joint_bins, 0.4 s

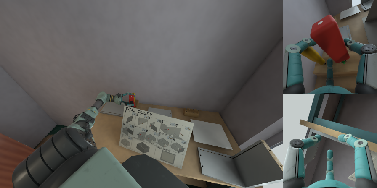R joints -25 39 -37 120 -46 -53 20, 335 -242 821, 92 1 -40, 5 99 14, 50, tips 0 -33 146, 29 16 147, -28 16 146. L joints 13 48 10 53 149 -95 30, 500 490 955, 66 -72 -23, -72 -69 8, 76, tips 0 47 147, 40 -23 147, -39 -23 147. Torso joints 463. Base. Head 39 39. Camera 90 55 1510, 61 49 -63, 63 -78 0

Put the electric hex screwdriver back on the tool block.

128 128 128 128 128 128 128 90 128 128 128 128 128 128 128 128 128 125 129 142 122 129 111 135 135 128 127 128 128 128 128 128 128 128 128 128 128 128 128 128
